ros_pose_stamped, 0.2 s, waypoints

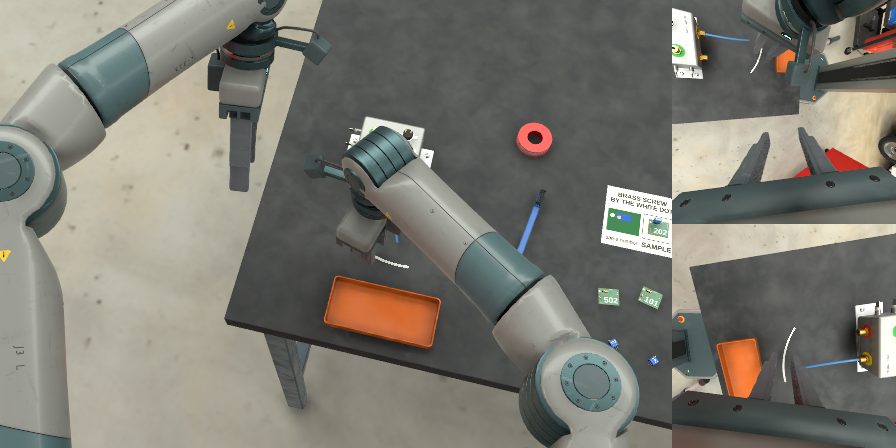R 667 160 39, 0 0 -100, 99 -12 0, 25. L 645 342 192, -43 -6 -90, -85 -31 42, 52. Camera 248 29 1133, 36 16 -92, 39 -92 -1
right_pose: {position: {x: 0.6667, y: 0.1601, z: 0.0389}, orientation: {x: 0.750, y: 0.662, z: -0.002, w: 0.000}}
right_gripper: {position: 0.0250}
left_pose: {position: {x: 0.6454, y: 0.3424, z: 0.1924}, orientation: {x: 0.794, y: -0.566, z: -0.163, w: 0.151}}
left_gripper: {position: 0.0520}

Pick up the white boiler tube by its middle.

right_pose: {position: {x: 0.6664, y: 0.1598, z: 0.0366}, orientation: {x: 0.749, y: 0.663, z: -0.001, w: 0.001}}
left_pose: {position: {x: 0.6464, y: 0.3416, z: 0.1931}, orientation: {x: 0.797, y: -0.562, z: -0.164, w: 0.150}}
left_gripper: {position: 0.0505}
